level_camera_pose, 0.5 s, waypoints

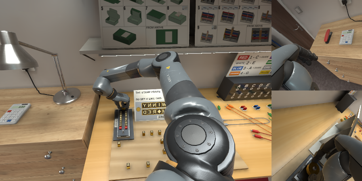R -78 556 551, 0 100 0, 95 0 30, 9, tips 16 29 123, 25 66 124, 6 44 70, -13 40 62. L -534 190 79, 0 100 0, 78 0 -63, 96, tips 17 13 122, 29 -106 123, 6 -107 125, -18 -107 121. Base. Head -51 38. Camera 1493, 0 61 79, 100 0 0
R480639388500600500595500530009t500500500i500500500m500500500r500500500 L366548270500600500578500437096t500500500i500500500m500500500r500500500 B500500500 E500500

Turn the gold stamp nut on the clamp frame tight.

R479639388500600500573501432000t503512497i499488497m500500495r500501496 E501500
